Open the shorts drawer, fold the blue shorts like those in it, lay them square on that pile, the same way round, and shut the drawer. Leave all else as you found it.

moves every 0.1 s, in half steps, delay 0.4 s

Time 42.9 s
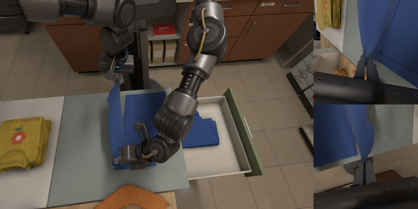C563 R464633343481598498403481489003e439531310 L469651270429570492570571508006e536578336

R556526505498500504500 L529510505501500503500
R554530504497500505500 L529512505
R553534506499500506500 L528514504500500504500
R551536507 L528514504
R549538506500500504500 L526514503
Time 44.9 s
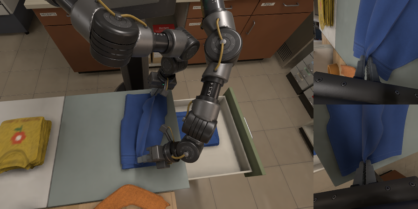C563 R499662346466594496407466489004e476567326 L487662272424565491564576507006e550587339

R500500500500500500540 L503496499499500502538
R502498501500500500540 L504490500
R502494501501502498540 L504486500
R504492502501502498540 L504484502
R502492501500500500533 L504486502
R500492500 L502488501
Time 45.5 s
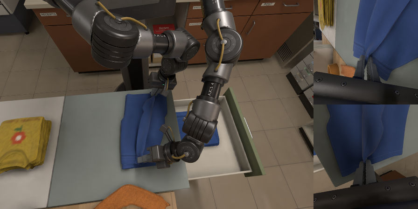C563 R499662346466594496407466489007e476569327 L488661272424564491564577507022e552587339

L500492500
hold
hold
hold
hold
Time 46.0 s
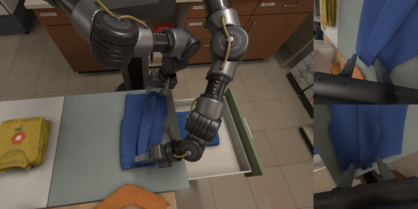C563 R500661346466594496407466489054e476568326 L488659272424564491564577507044e554585339

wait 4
R498502499500500491511e489490487
R496504498501500485500
R495504497502500480500e464478469
R492504498502500480500
R492504498502500480500
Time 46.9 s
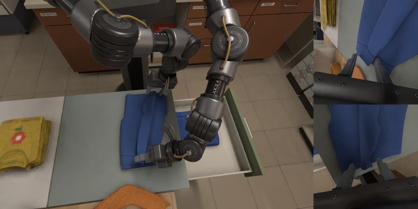C563 R500661346466594496407466489054e476568326 L488658272424564491564577507044e554585339

R496504500504500480500
R498506499504500480500
R496506498502500479500
R496508498502500479500
R496508498502500479500e455506474
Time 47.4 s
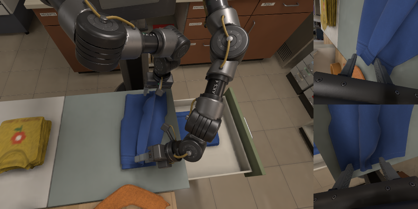C563 R499662346479598497403479489065e468565320 L488658272424564491564577507044e553585339

R498508499502500479500
R501506498502500480500
R507502499502500483500
R513502498502500488500
R522500501501500489500e487516495
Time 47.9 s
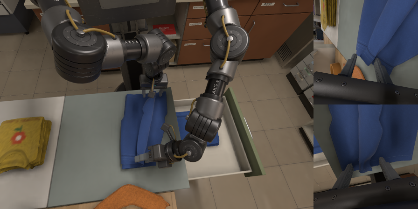C563 R498663345496600500401496488065e458567313 L488658272424564491564577507044e554585339

R531498501502500492500e497516501
R539498503501500494500e510516507
R541498500501500494500e512506507
R539498499499500493500
R535498494500502491500
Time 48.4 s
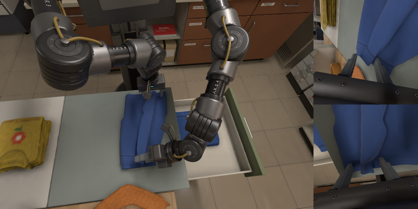C563 R501664345510600501401510488065e451570310 L488658272424564491564577507044e554585339

R534496491500500491500
R533498489501500494500
R530496487501500494500
R526496485501500494500
R518496480501500494500
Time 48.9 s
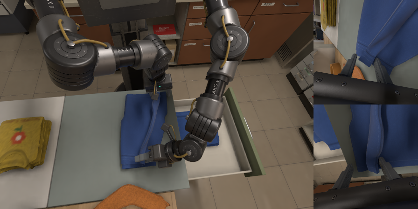C563 R509664345515599502402515489065e453571312 L488658272424564491564577507044e554585339

R511498479500500496500
R508498477500500496500
R506498476
R506498472499500497500
R505498469499500497500
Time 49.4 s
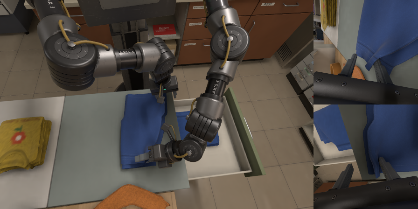C563 R516663341520598502403520489065e453571311 L488658272424564491564577507044e554585339

R505498469
R505498466501500498500
R505498466501500498500
R505498466
R503498477499500497500
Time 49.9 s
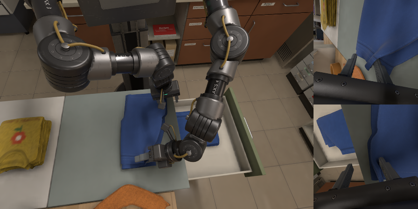C563 R517663335522598502403522488065e451571310 L488658272424564491564577507044e554585339

hold
hold
hold
hold
hold
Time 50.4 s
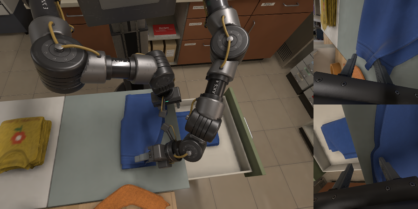C563 R518662327524597503404524489065e448571309 L488658272424564491564577507044e554585339

L528496504503500495500
L555492507503498490500
L575488509505496487500
L573488512508492486500
L566482513513486484500
L558478518517480482500
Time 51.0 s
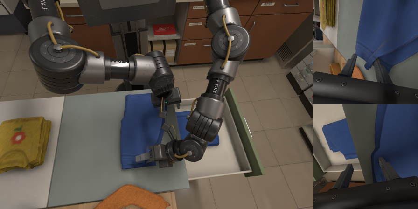C563 R518662327524597502404524489065e448571309 L492658272426566491566575508044e557582339

L553474524519478481500
L550472529519478481500
L550470534519478481500
L548466537518476483500
L544466540518476483500
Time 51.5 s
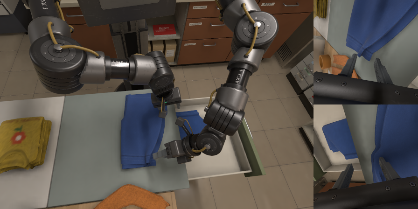C563 R518662327524597502404524489065e448571309 L506654275435575490572566521044e567575340

L543466542520476484500
L544468540521478482500
L547468539520478484500
L547472539517476484500
L548474537515472485500e532464520
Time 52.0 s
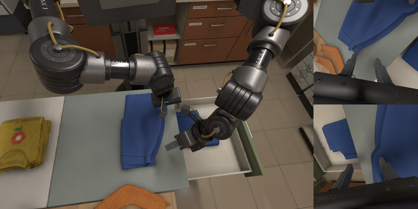C563 R518662327524597502404524489065e448571309 L518647284448585491574550544044e578565344

L549476536511472483500e528464520
L550476534510470485500e532468522
L549474536510470485500e529468522
L549474536511470488500e531474523
L551478536512470486500e525478520
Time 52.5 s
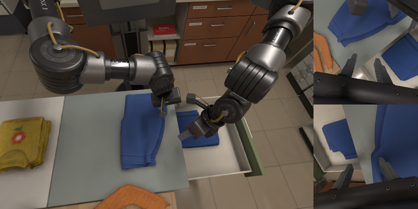C563 R518662327524597502404524489065e448571309 L529640293461592494568533565044e585556348

L551476536510470485500e526472523
L551478536510470485500
L550480538510470485500
L550478538512470486500
L551480541510470485500
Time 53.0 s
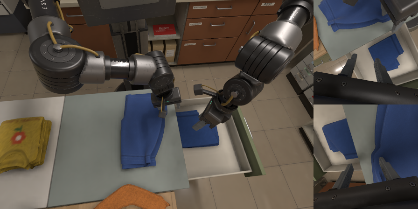C563 R518662327524597502404524489065e448571309 L542634302475597494551519584044e594548354

L552480542510470485500
L549482540509472487500
L531488526507482492500
L514494512505492496500
hold
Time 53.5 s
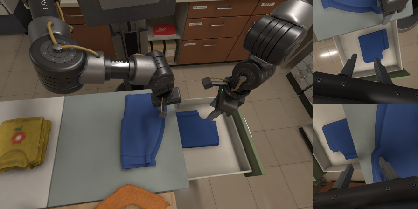C563 R518662327524597502404524489065e448571309 L553630310486599496532508594044e598543358

hold
R492500511
R486500522501500503500
R481500531
R484502530501500503500
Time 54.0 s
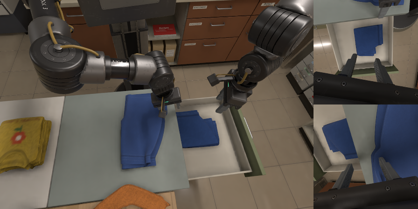C563 R518662327524597502404524489065e448571309 L558628315492600499522503597044e600541361

R486502531501500503500
R488502530
R492502532500500504500
R494502533e519496508
R495504534500500504500
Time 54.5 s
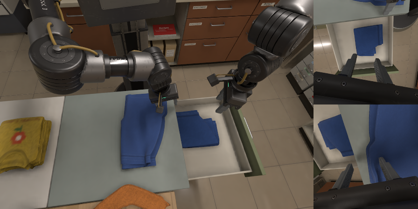C563 R515662333523597503403523489065e448571309 L558628315492600499523503597044e600541361

R498504533500500504500
R501506532500500504500
R503504531500500504500
R508504527
R516502525499500502500
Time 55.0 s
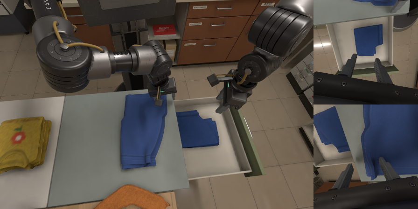C563 R514663341519598503403520489065e452571311 L558628315492600499523503597044e600541361

R523502521
R528502520
R531500514501500498500
R533498515500500496500
R532496513
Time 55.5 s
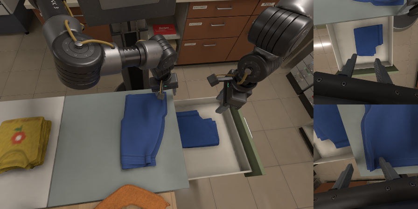C563 R516664347517598502402517489065e456572313 L558628314492600499523502597044e600541361

R530496512500500496500
R521496507500500496500
hold
hold
hold
